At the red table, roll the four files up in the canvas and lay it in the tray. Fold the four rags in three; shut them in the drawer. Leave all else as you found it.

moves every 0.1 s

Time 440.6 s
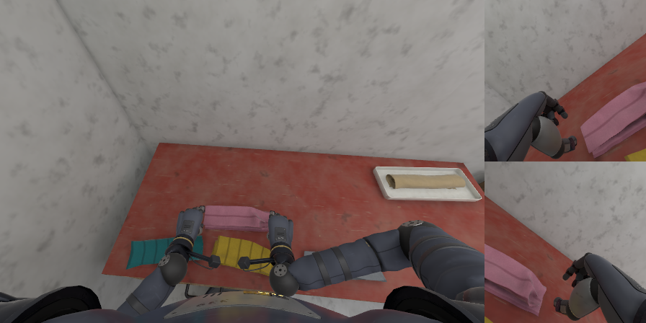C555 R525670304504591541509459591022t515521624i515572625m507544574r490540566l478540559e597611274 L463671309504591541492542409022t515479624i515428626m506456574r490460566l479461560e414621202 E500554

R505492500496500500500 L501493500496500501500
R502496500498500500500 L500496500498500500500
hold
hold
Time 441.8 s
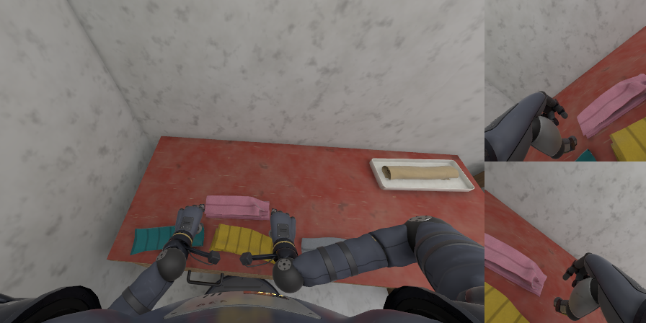C555 R526668304503593537509463592022t515521624i515572625m507544574r490540566l478540559e599609275 L463669309504593537491537408022t515479624i515428626m506456574r490460566l479461560e410621205 E500554

B443500500
L500500499 B439500500
B435500500
B433500500
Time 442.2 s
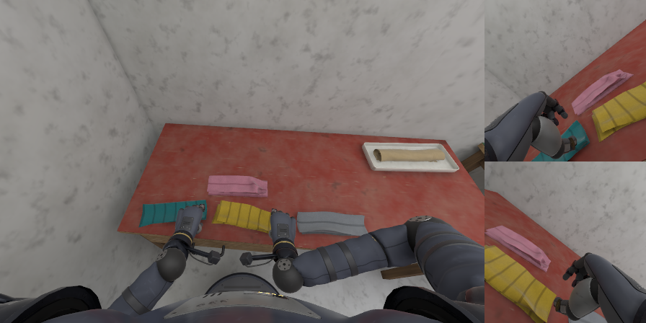C555 R526668304503593537509463592022t515521624i515572625m507544574r490540566l478540559e599609275 L463668309504593537491537408022t515479624i515428626m506456574r490460566l479461560e410620205 E500554

B433500500
B435500500
B439500500
B444500500
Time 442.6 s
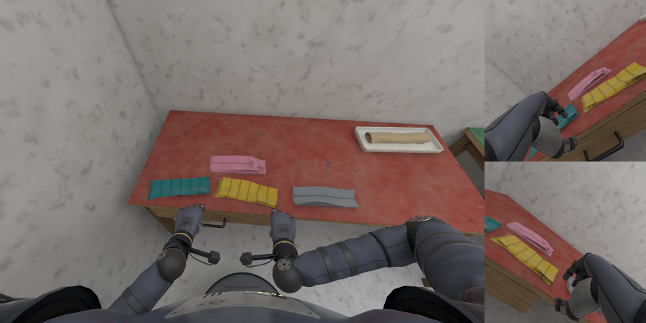C555 R526668304503593537509462592022t515521624i515572625m507544574r490540566l478540559e599609276 L463668309504593538491538408022t515479624i515428626m506456574r490460566l479461560e410621206 E500554

B450500500
B458500499
B467500499
B476500500
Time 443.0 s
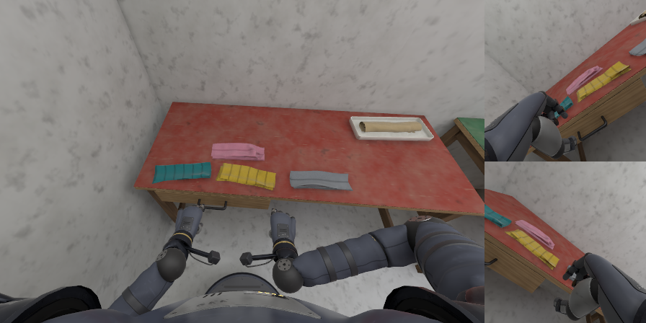C555 R526668304503593538509462592022t515521624i515572625m507544574r490540566l478540559e599609277 L463668309504593538491538408022t515479624i515428626m506456574r490460566l479461560e410621206 E500554

B486500500
hold
hold
hold
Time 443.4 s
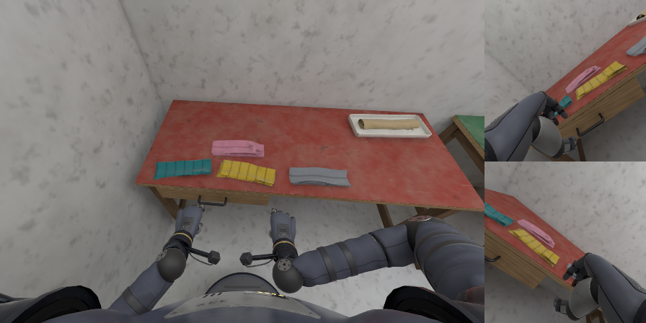C555 R526668304503593537509462592022t515521624i515572625m507544574r490540566l478540559e599609276 L463668309504593538491538408022t515479624i515428626m506456574r490460566l479461560e410621205 E500554

hold
hold
hold
L500500500
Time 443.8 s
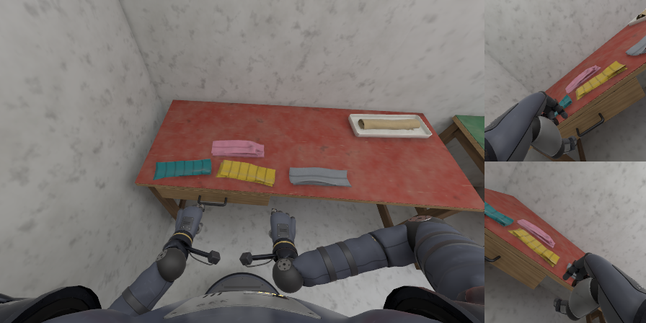C555 R526668304503593537509462592022t515521624i515572625m507544574r490540566l478540559e599609276 L463668309504593537491538408022t515479624i515428626m506456574r490460566l479461560e410621205 E500554

R500501501e501503501 Le498503500
Re502506501 Le497507501
R500500500e503508502 Le496510501
Re503510503 Le495512502
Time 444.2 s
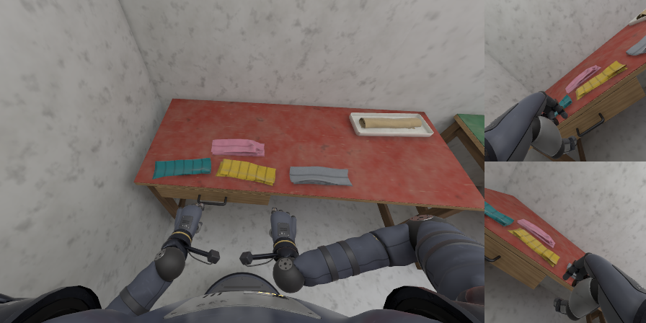C555 R526665304503593537509463592022t515521624i515572625m507544574r490540566l478540559e599608276 L463665309504593537491538408022t515479624i515428626m506456574r490460566l479461560e409620205 E500554

Re503512503 Le494514502
Re503514503 Le494516503
Re503515503 Le494518503
R500500500e502516504 Le495519503
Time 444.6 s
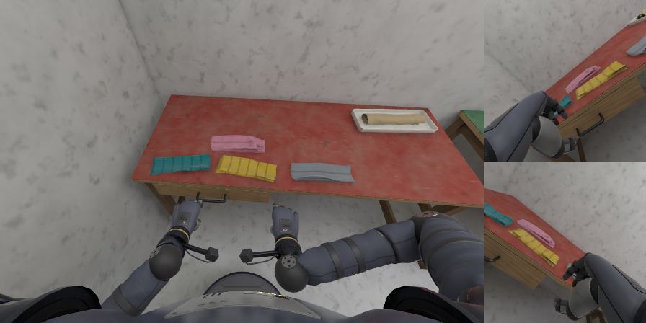C555 R526657304503593537509463592022t515521624i515572625m507544574r490540566l478540559e600606277 L463658309504593537491538408022t515479624i515428626m506456574r490460566l479461560e407619206 E500554

Re502516504 Le495520504
Re502516504 Le495520505
R500501500e501516504 Le496520505
Re500515504 Le497519504
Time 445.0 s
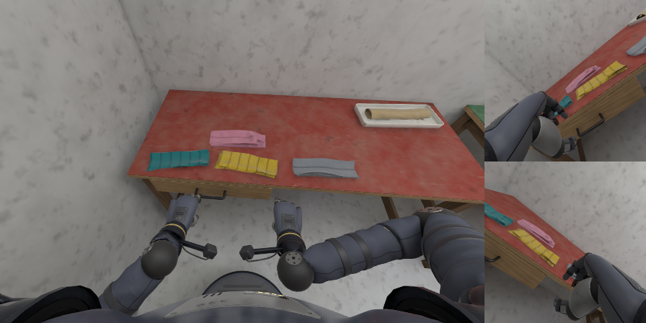C555 R526648304503593537509463592022t515521624i515572625m507544574r490540566l478540559e601604279 L463648309504593538491538408022t515479624i515428626m506456574r490460566l479461560e405619208 E500554

Re500513504 Le498517504
R500502500e500511503 L500501500e498514504
Re500509502 Le499512503
L500502500
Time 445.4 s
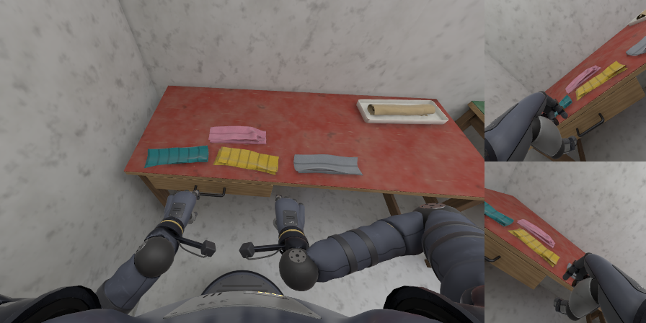C555 R526642304503593537509463592022t515521624i515572625m507544574r490540566l478540559e601603280 L463642309504593537491538408022t515479624i515428626m506456574r490460566l479461560e404619210 E500554

Re500504501 Le500505501
hold
hold
hold
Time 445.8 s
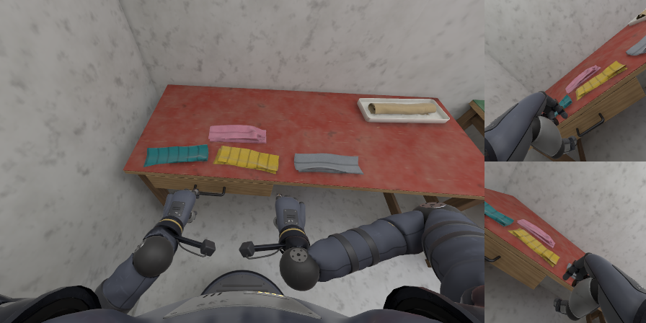C555 R526640304503593537509463592022t515521624i515572625m507544574r490540566l478540559e601603280 L463641309504593537491538408022t515479624i515428626m506456574r490460566l479461560e404619210 E500554

hold
R501500503500499500500
R502498507499497500500
R503496513499496500500
R504495517498494499500
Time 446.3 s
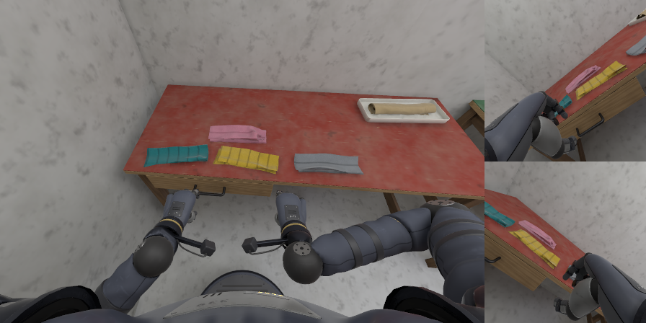C555 R527639307502593537505463593022t515521624i515572625m507544574r490540566l478540559e604599281 L463641309504593537491538408022t515479624i515428626m506456574r490460566l479461560e404619210 E500554

R506493523497492499500
R507491528497490500500e522468504
R508489532497489499500e524463504
R509487535496487499500e522461500
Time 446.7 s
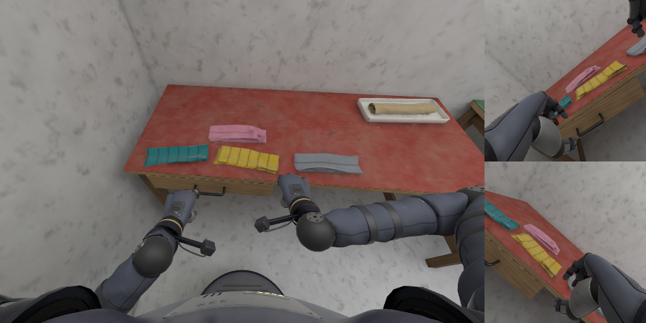C555 R529635319499595532491468594022t515521624i515572625m507544574r490540566l478540559e613586283 L463641309504593537491538408022t515479624i515428626m506456574r490460566l479461560e404619210 E500554

R509486538496487499500e522463497
R510487538496487499500e518466496
R510487538496487500500e514468497
R509486538496486500500
